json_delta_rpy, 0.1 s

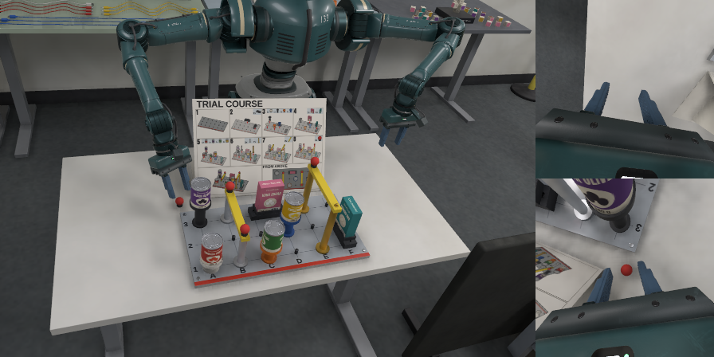R 441 -455 63, 35 20 -91, 49 -87 0, 45. L 402 254 140, -1 0 -100, 1 -100 0, 52. Base. Camera 1367 -590 934, -70 31 -65, 30 95 12

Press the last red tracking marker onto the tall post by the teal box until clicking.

{}
